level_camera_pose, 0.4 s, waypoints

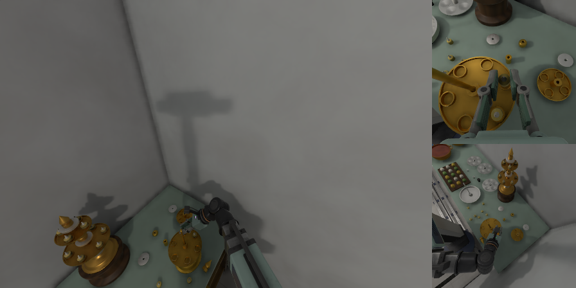R -159 734 356, -76 64 -8, -11 1 99, 19. Base. Camera 909, 0 56 83, 100 0 0
R460684339424564492489501599019 B500500500

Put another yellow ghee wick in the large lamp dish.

R460686340424564492489501599016
